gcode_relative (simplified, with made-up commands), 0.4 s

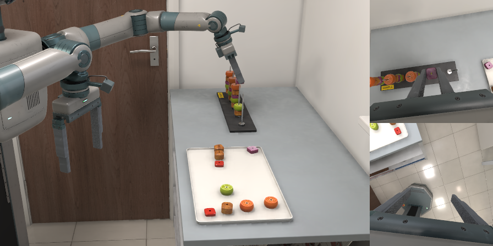R 486 -191 1075, 0 0 -100, 0 -100 0, 128. L 601 741 1005, 36 19 -91, 47 -88 0, 33. Base. Camera 1161 -1058 1644, -37 83 -41, 91 41 0

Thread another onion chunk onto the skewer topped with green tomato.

T2 G91 G1 X1.5 Y-0.3 Z-13.0 A0.0 B0.1 C-0.5 S30.4
